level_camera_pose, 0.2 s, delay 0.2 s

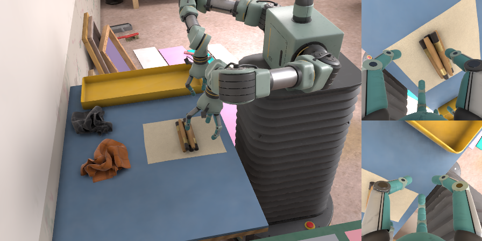R 40 889 1313, 0 100 0, 99 0 16, 48, tips 0 -32 147, 28 16 146, -28 16 147. L 39 881 1061, -23 97 -4, -96 -24 -16, 99, tips 0 61 147, 48 -28 147, -48 -28 147. Base. Camera 961, -3 62 78, 100 5 0
R510722578500600500599500516048t500500500i500500500m500500500 L510720515477597496404476484099t500500500i500500500m500500500 B500500500

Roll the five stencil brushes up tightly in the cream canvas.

R511723573500600500599500516049 L513721514483598497403482484068t500487500i484509500m516509500
